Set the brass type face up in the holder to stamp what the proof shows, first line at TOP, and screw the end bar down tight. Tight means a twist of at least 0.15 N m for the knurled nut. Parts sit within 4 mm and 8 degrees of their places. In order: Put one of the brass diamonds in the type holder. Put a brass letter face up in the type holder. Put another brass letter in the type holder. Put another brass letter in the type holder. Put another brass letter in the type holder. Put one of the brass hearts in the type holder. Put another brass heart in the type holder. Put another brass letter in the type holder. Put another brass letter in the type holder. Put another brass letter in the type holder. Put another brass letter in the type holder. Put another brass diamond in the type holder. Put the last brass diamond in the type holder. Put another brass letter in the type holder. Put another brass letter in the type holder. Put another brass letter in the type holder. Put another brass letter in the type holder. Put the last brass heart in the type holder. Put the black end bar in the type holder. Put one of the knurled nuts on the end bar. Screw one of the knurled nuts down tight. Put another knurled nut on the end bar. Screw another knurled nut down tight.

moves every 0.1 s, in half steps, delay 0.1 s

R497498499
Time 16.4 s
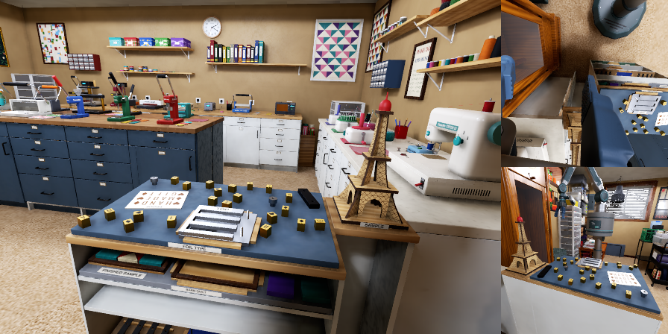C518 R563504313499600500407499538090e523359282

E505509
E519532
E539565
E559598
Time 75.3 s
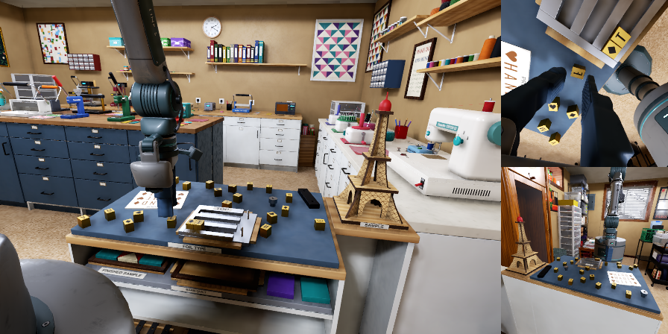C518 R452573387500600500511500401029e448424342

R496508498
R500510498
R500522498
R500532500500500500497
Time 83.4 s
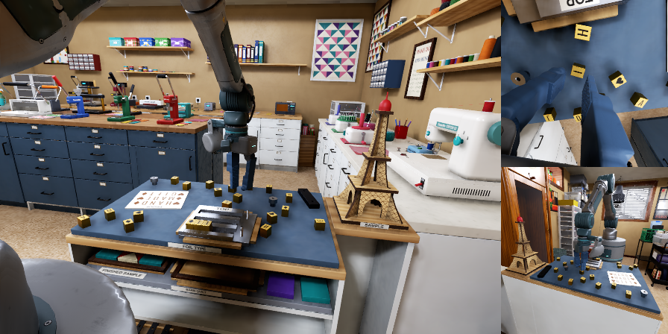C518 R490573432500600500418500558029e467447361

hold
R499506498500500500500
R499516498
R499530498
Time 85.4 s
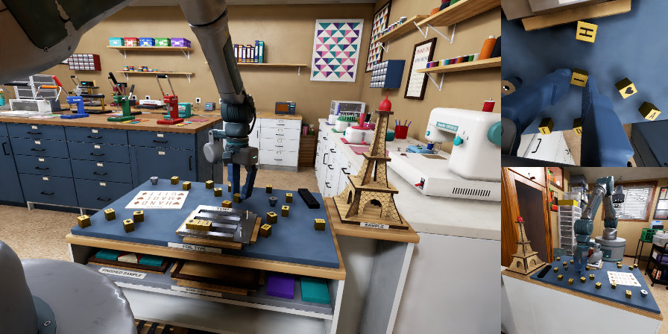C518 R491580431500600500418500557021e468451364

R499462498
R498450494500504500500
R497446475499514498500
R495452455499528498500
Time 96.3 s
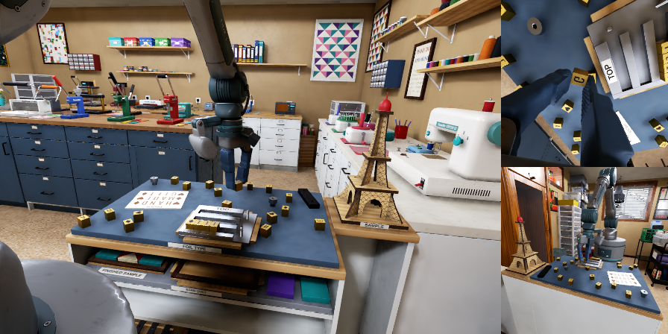C518 R488566415504600503418505443021e464433349

R501498448501602498500
R501498449500602498500
R502496448498604498500
R500498447498604498500
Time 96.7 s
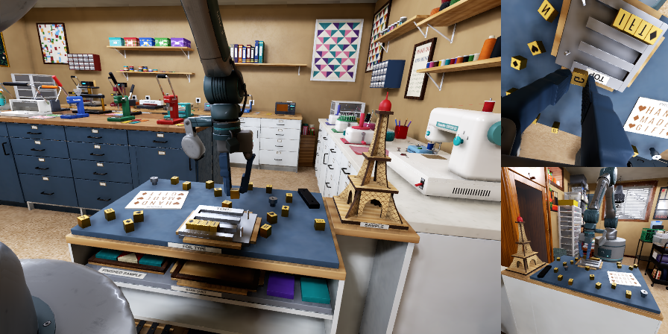C518 R489566404507600499401507515021e463429345

R500500449499602498500
R501502448499602498500
R498506448497602500500
R499508449497600500500
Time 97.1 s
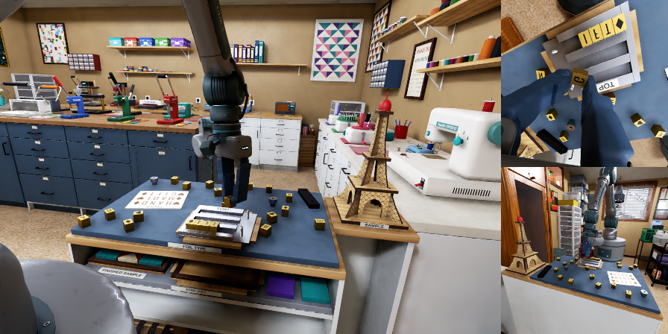C518 R489566393505600493440509579021e464427342

R500508455498588499500
R499508465498572499500
R499508474498550500500
R500508484500532500500
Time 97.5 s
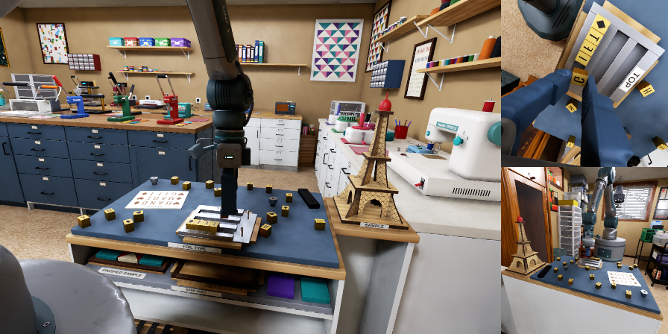C518 R489569384500599490501510599021e466426340

R497506490500516500500
hold
hold
R500496500
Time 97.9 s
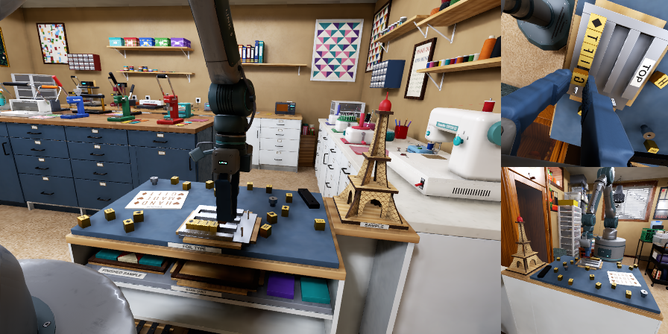C518 R489570382498599489516511598021e468427340

hold
hold
R498512498
R498524500
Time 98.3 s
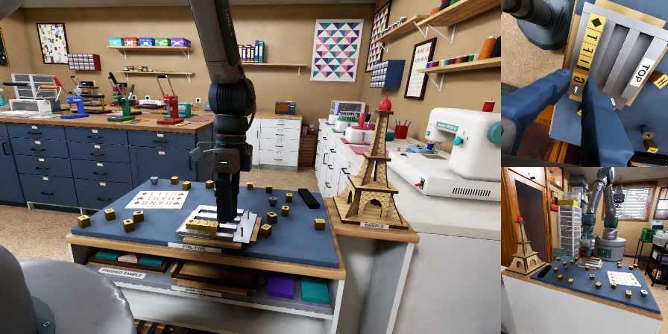C518 R489571382498599490516511598021e467427340

R498524500
R498514498
R498506498502500500500
R498502500504500499500
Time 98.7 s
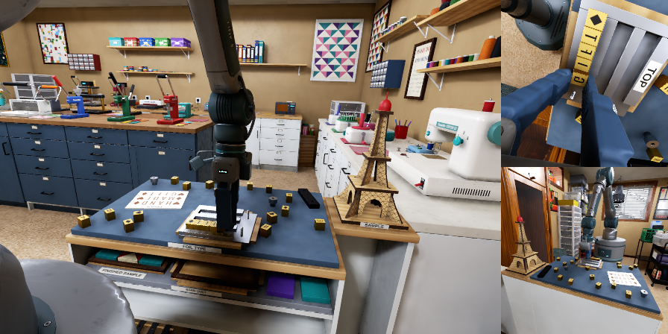C518 R488575382498599489516511598021e469429343

R496504501508500499500
R496504499512500498500
hold
hold
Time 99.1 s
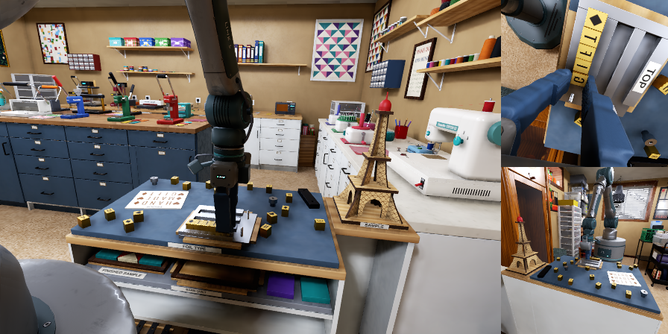C518 R488577382499600496516504599021e469429343

hold
R496498501500502500503
hold
hold
hold
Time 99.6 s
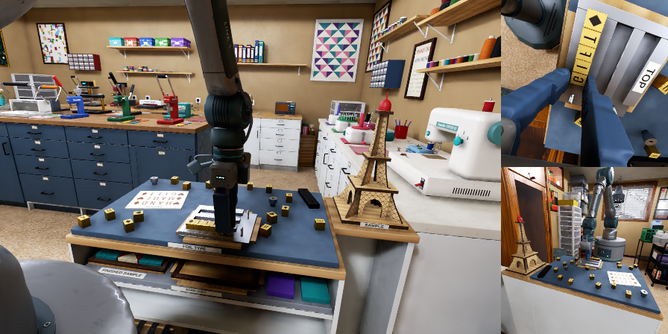C518 R488577382499600496516504599024e469429342

R500498498
hold
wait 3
R500486498
R500474498
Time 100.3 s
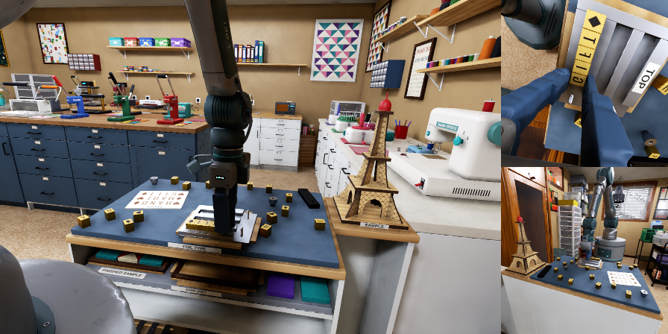C518 R488577382499600496516504599024e469429342

R500460498
R502456500500498500505
R514468512500488500500
R532488523502478500500
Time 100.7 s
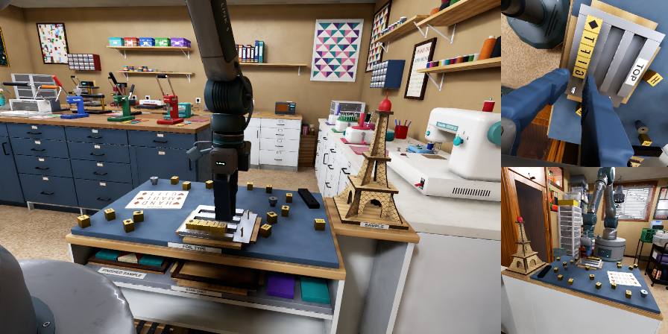C518 R488569383499600496515504599024e467425338

R554498539502464500500
R566498549502454500500
R572496554504448500500
R572498553504448500500
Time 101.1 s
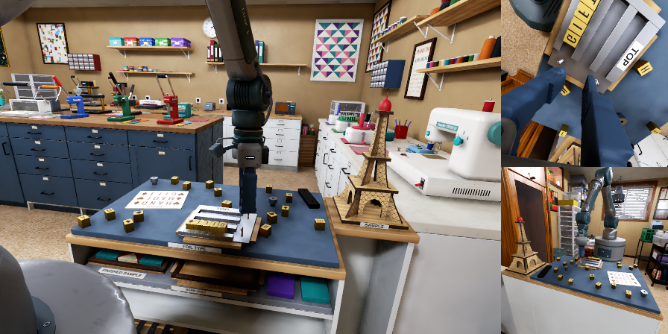C518 R500568392500600497486503599029e471428340

R563502544504456499500
R551510538502464499500
R535516526503474499500
R521520516503484499500
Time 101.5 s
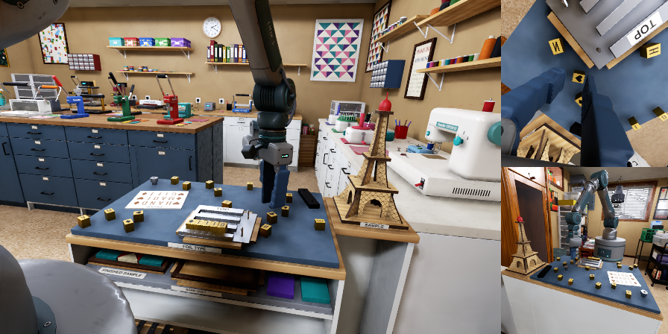C518 R513570402500600499456501590029e478435345

R508512506
R502502501500498500500
hold
hold
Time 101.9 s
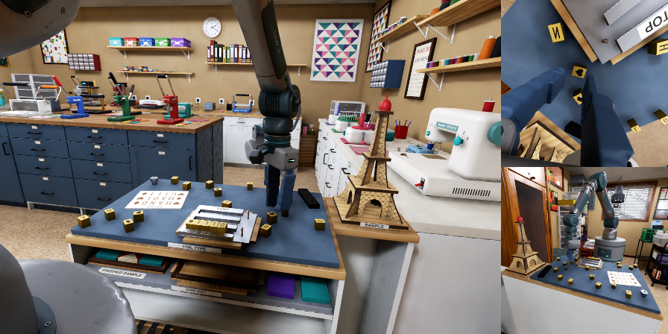C518 R515573403500600500452500588029e481438347

R496506498501500498500
R496516498
R498528499
R498534499500500500497
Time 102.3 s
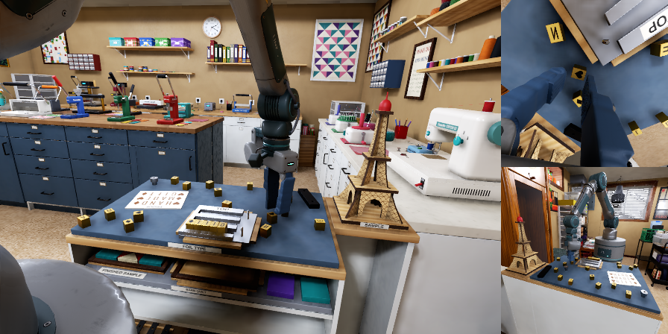C518 R515575403500600500452500588029e481439348

R499526497
R500510496
R500500496
hold
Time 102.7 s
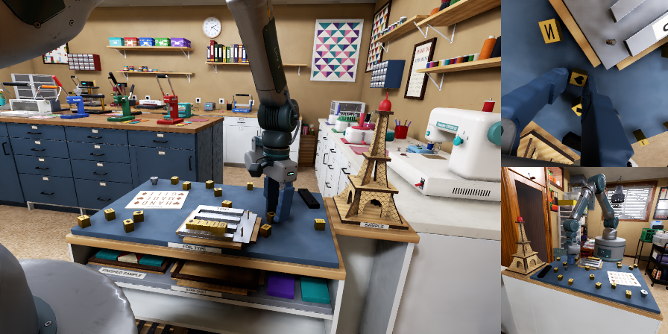C518 R515580403500600500452500588026e483442350

hold
R499496497500500500493
hold
hold
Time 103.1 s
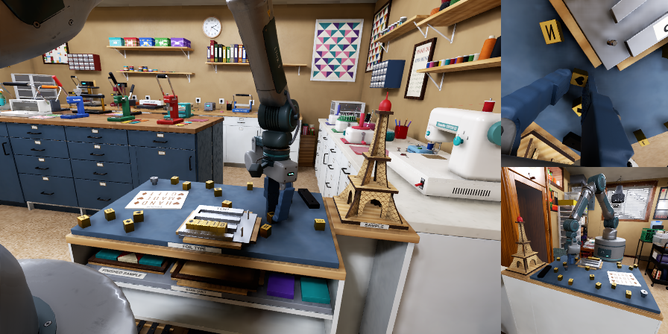C518 R515580402500600500452500588021e483442350

R498498499
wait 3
R498488499
R498476499
R498460499
R496450495500502500500
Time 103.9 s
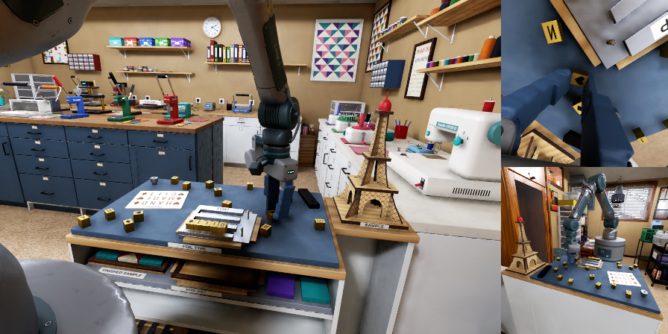C518 R515578403500600500452500588021e482441349

R481444480498514499500
R461448463496532498500
R438466440492552498500
R422486425490564498500
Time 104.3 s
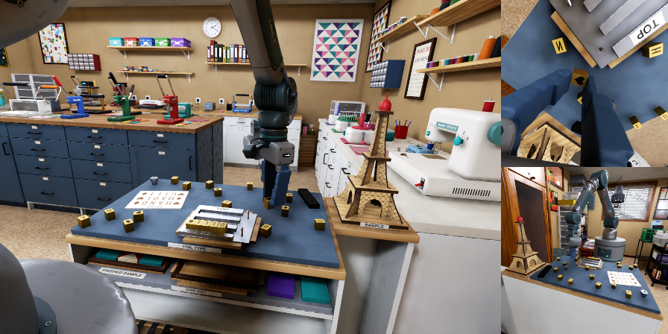C518 R512568399501600499462501593021e477433343

R426500429490562499500
R438508442492552501500
R456518458492538502500
R471522473494524500500
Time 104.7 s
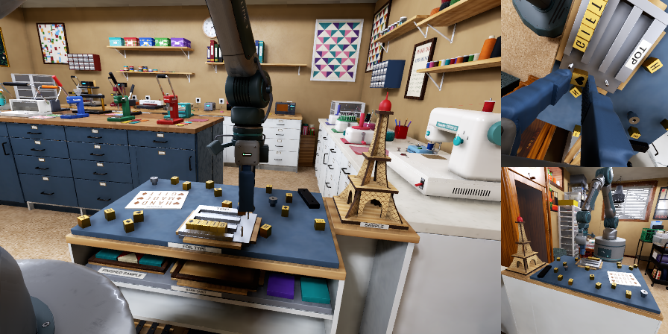C518 R497567385500600492505508600021e470426338

R486514485498512500500
hold
hold
hold
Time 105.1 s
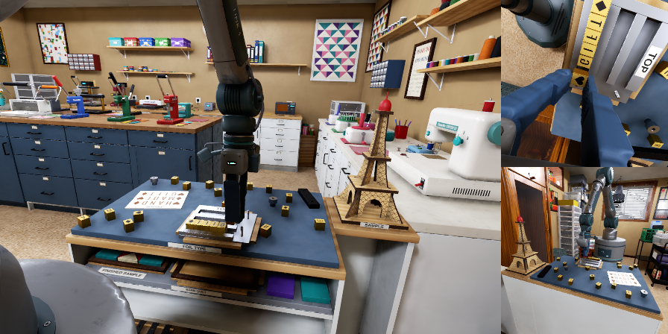C518 R493570381499599490516510598021e470427339

R498514500
R498526500
R498524500
R500514498
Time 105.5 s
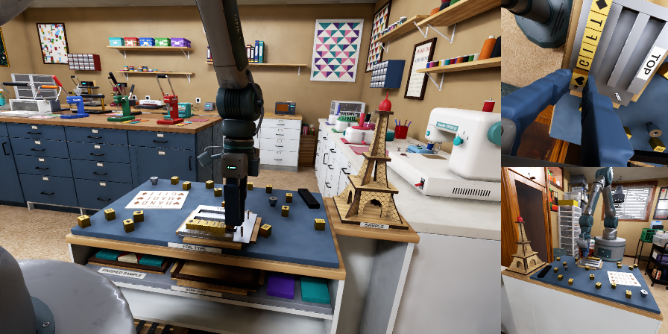C518 R493573381499599490516510598021e471429341

R498506498
R498502500502500502500
R496502501508500501500
R496504499512500498500
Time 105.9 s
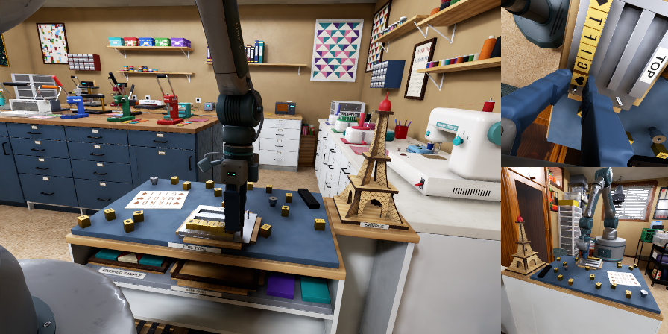C518 R493576382498600490516510598021e471430343

hold
hold
hold
R498498498500500500503
